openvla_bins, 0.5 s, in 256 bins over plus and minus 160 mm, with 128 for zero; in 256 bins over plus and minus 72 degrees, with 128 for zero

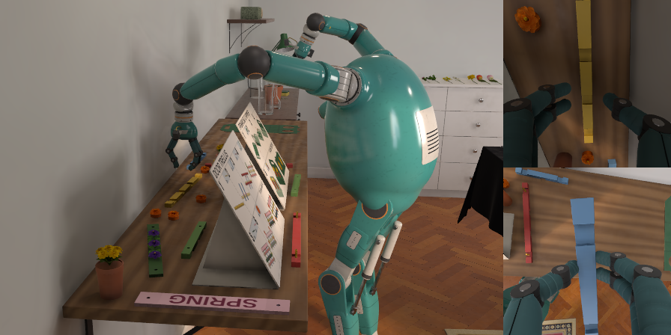R 157 -377 2291, -41 84 36, -1 -40 92, 16, tips 0 -17 145, 12 16 146, -12 16 145. L -223 -11 1857, -2 96 28, -96 -10 26, 39, tips 0 28 145, 12 -27 147, -12 -28 147. Base. Camera 582, 1 -96 -27

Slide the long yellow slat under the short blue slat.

128 128 128 128 128 128 2 128 128 128 128 128 128 128 128 128 128 144 132 128 121 125 79 128 128 128 128 128 128 128 128 128 128 128 128
